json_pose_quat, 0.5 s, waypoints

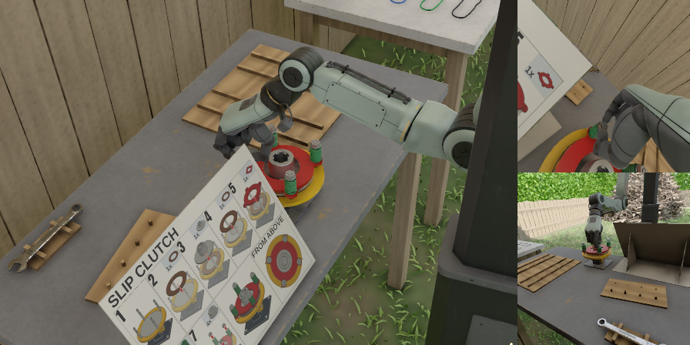R 119 571 143, -1 -1 -100, -12 99 -1, 6, tips 22 38 129, 24 72 132, 8 54 76, -13 52 68. Base. Camera -866 82 1149, 66 31 -69, 37 -93 -6
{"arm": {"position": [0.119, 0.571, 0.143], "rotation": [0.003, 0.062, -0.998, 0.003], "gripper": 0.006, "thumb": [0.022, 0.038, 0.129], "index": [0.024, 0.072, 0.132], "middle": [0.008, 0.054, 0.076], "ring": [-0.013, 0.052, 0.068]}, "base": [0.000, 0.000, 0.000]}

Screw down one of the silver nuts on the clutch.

{"arm": {"position": [0.120, 0.570, 0.143], "rotation": [0.000, -0.234, -0.972, -0.001], "gripper": 0.000, "thumb": [0.024, 0.052, 0.122], "index": [0.027, 0.057, 0.123]}, "base": [0.000, 0.000, 0.001]}
